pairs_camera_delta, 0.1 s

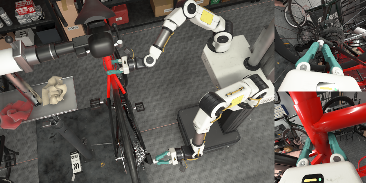R -133 -114 1167, -99 16 -2, -15 -87 48, 39. L 107 343 1227, -97 24 -6, -20 -91 -37, 8. Camera 2303, -6 -47 -88

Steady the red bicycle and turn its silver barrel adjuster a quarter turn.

R: position x=+0 y=+0 z=+0 grip=-39 | L: position x=+0 y=+0 z=+0 rotation rx=-29.6 ry=+7.4 rz=-2.1 grip=-8
